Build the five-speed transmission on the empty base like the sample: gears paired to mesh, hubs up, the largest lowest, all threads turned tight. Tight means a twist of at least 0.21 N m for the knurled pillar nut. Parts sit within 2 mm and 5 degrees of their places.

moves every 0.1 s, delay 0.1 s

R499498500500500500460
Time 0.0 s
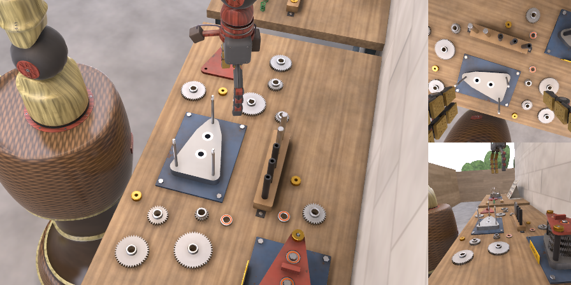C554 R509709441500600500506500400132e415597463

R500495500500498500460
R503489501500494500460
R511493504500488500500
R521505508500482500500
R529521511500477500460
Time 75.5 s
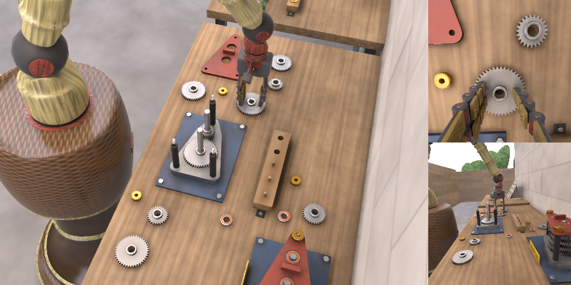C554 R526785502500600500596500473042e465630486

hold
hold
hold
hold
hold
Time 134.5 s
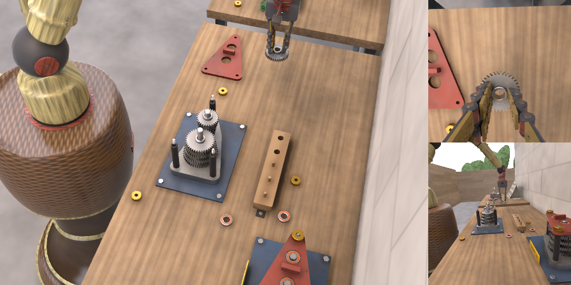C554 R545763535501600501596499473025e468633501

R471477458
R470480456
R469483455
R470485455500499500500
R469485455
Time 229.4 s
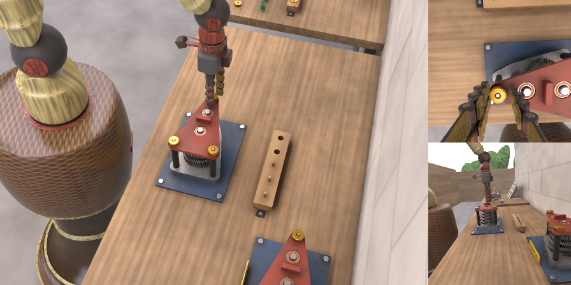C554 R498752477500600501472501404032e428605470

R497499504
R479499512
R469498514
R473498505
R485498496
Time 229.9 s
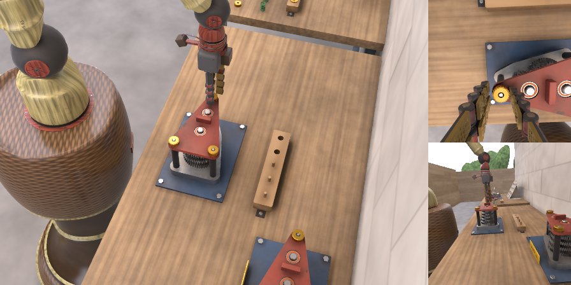C554 R495752479500600500472500404032e426604471

R504499491
R520499489
R529499487
R527499488
R513499496
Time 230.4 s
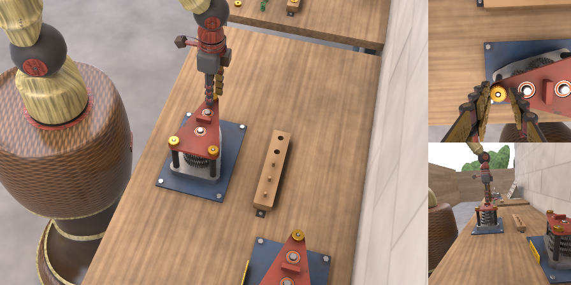C554 R498752477500600501472501404032e428605471

R495498505
R478498512
R470498514
R473499505
R485498496
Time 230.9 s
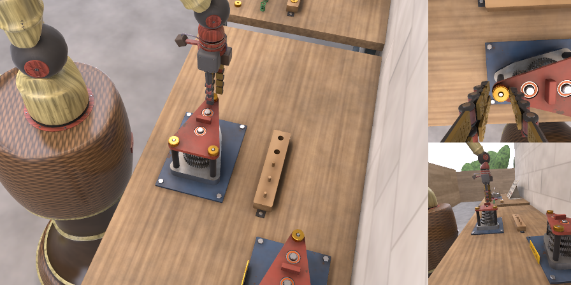C554 R495752479500600500472500404032e425604471

R504499491
R520499489
R529499487
R527499488
R513498496
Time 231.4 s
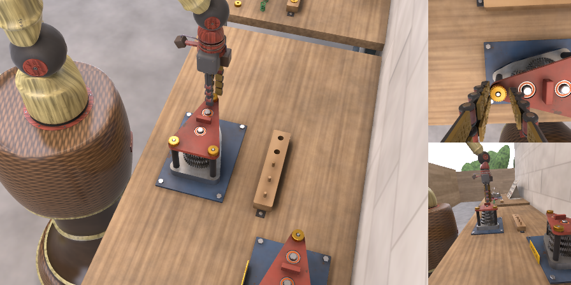C554 R498752477500600501472501404031e428605471

R496498504
R479498512
R470498514
R473498505
R482499497
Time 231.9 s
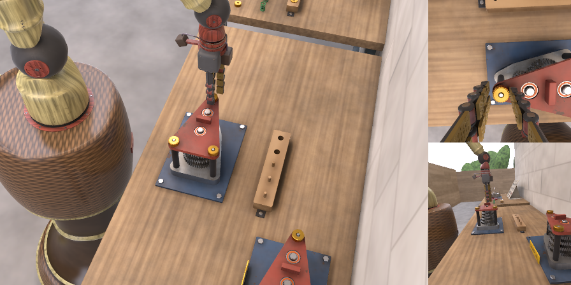C554 R496752479501600500472500404032e425604471

R503499492
R519499489
R526499488
R524499489
R512499496
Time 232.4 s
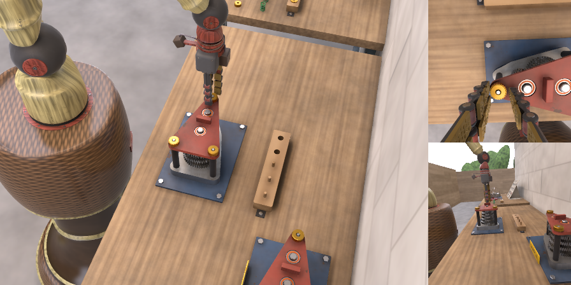C554 R497752477500600501472501404031e428605471

R502498501
R492498503499500499500
R487498504
hold
R496499501
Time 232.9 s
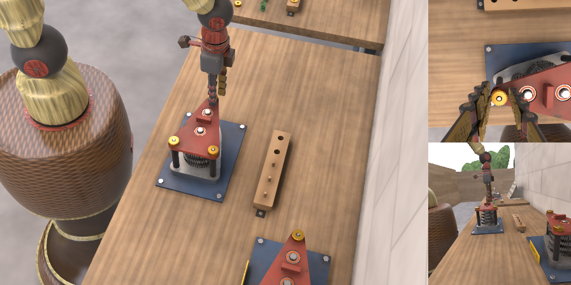C554 R498752477500600500472500404031e427605471

hold
hold
R499499498500502500485
R498498499500505500500
R498498499500510500500
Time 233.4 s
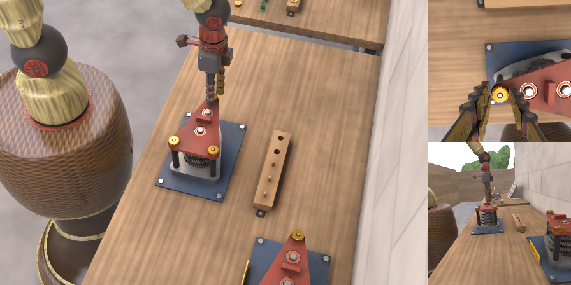C554 R497752478500600500471500404031e427605471

R499498499500518500500
R500499499500534500500
R500499499501549500500
R499499500501557500500
R500498500500559500500
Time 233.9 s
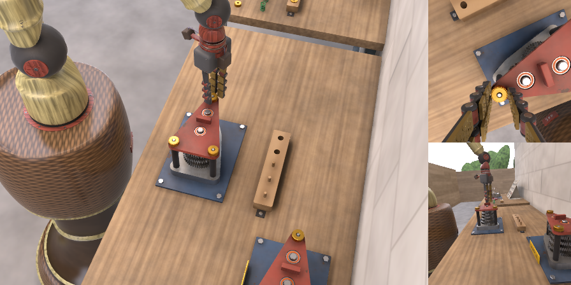C554 R497752478500600500431500428027e427605471

R500498499500558500500
R500498499500558499500
R500498499500559499500
R500498499500556499500
R500498498500537500500
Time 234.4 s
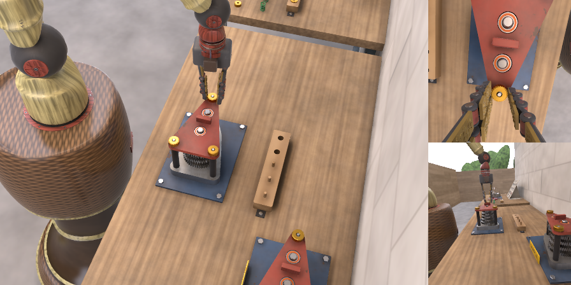C554 R497752478500600500402500522026e427605471

R500498499500515500500
hold
hold
R500498499500501499512
hold
R500497499
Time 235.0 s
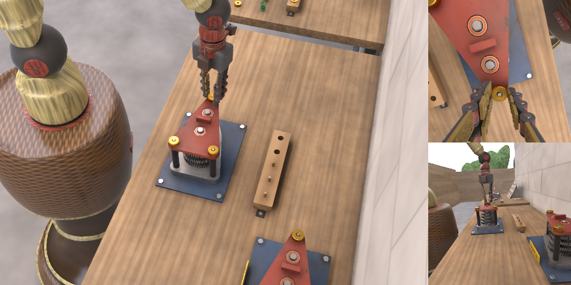C554 R497752478499600500415500552026e427605471

hold
hold
R498497498
R498492499
R498484499
